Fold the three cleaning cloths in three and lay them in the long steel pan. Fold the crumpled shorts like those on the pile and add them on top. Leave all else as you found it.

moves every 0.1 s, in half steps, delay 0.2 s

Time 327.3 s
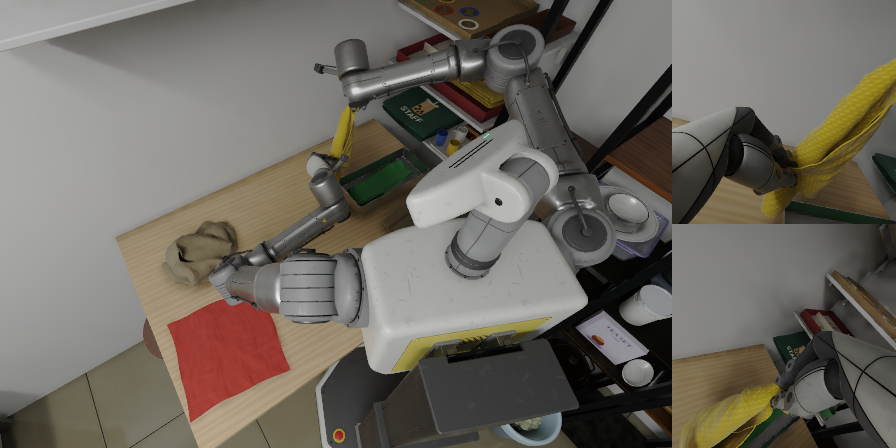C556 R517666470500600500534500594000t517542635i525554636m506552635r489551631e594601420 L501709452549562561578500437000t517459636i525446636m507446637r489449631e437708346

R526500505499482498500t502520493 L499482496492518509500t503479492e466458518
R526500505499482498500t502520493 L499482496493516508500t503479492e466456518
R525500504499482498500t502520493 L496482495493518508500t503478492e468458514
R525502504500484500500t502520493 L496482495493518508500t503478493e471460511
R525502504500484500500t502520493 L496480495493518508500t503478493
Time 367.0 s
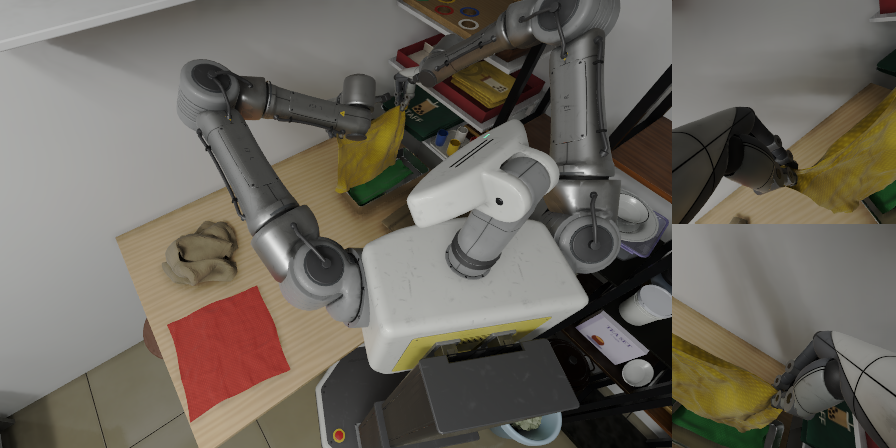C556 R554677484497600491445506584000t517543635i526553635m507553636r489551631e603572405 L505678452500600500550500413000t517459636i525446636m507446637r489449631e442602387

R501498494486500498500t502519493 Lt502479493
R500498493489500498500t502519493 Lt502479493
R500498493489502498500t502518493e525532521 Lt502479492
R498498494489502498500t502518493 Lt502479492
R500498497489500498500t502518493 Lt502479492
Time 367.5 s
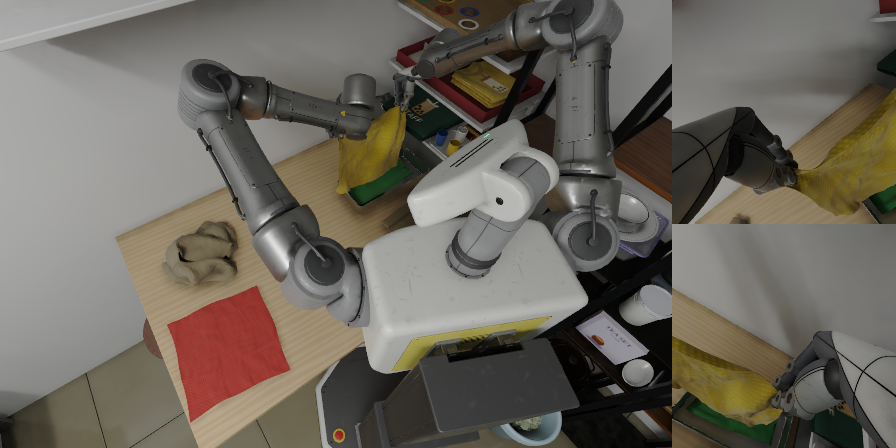C556 R554678483499598481446515583000t517543635i526553635m507553636r489551631e611577409 L505678452500600500550500413000t517458636i525446636m507446637r489449631e442602387

R499498496489500498500t502518493 Lt502479492
Rt502518493 Lt502479493
R499498496497500500500t502518493e506520511 Lt502479493
Rt502518493 Lt502479493
Rt502518493 Lt502479492
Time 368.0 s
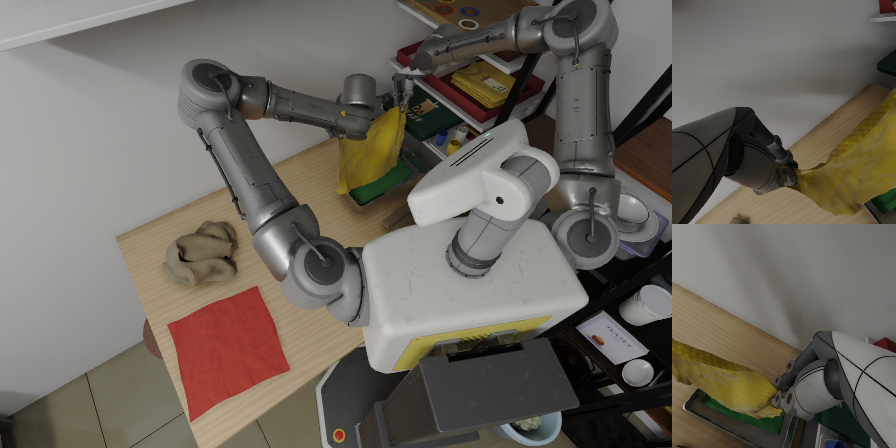C556 R554678482500596472447524582000t517543635i526553635m507553636r489551631e615582412 L505678452500600500550500413000t517459636i525446636m507446637r489449631e442602388

R502498496t502518493 Lt502479492
Rt502518493 Lt502479492
Rt502518493e507518510 Lt502479492
Rt502518493e532536516 Lt502479492
Rt502518493e552558524 Lt502479493
Rt502519493e561572525 Lt502479493
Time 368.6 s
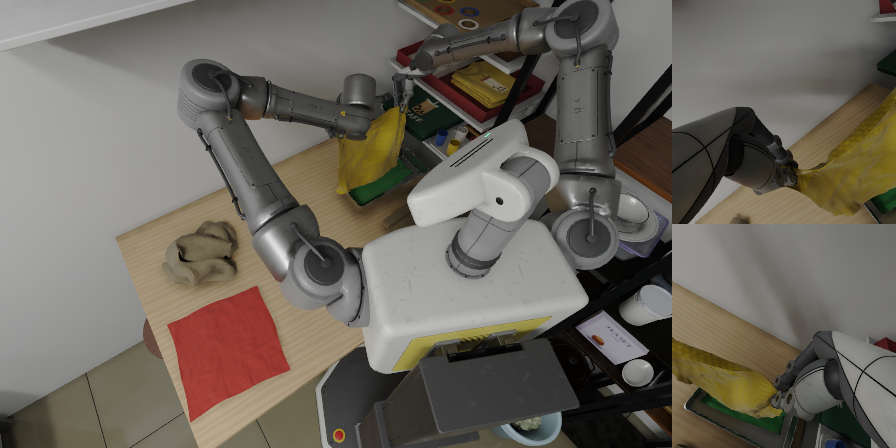C556 R554677482500596472447524581000t517543635i526553635m507553636r489551631e616583412 L505678452500600500550500413000t517459636i525446636m507446637r489449631e442602387

R502500496t502519493e555580524 Lt502479493
Rt502518493e548586524 Lt502479492
Rt502518493e541590522 Lt502479492
Rt502518493e533596521 Lt502479492
Rt502519493e523602521 Lt502479492
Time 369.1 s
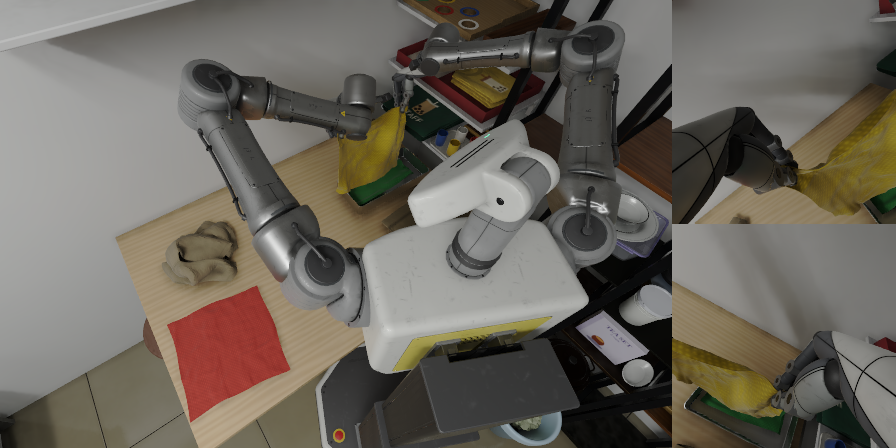C556 R554678482501596472447524581000t517543635i526553635m507553636r489551631e631599417 L505678452500600500550500413000t517458636i525446636m507446637r489449631e442602387

R499498498t502519493e513604518 Lt502479493
Rt502519493e503604515 Lt502479493
Rt502518493e496606511 Lt502479493
Rt502518493e484604509 Lt502479492e501504502
Rt502519493e473602507 Lt502479492
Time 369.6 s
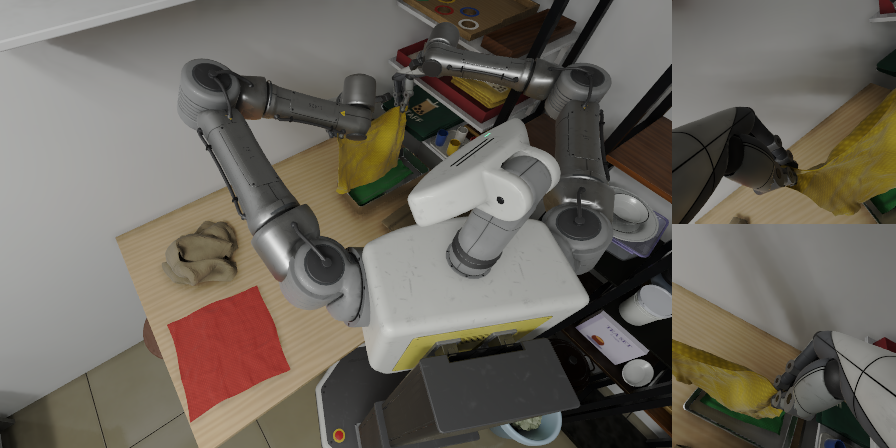C556 R554677482501596472448524582000t517543635i526553635m507553636r489551631e639624421 L505678452500600500550500413000t517459636i525446636m507446637r489449631e442602388

Rt502519493e464600504 Lt502479492
Rt502519493e451602501 Lt502479492
Rt502519493e437600499 Lt502479492
R496498495t502519493e428590496 Lt502479493
Rt502519493e418582493 Lt502479493
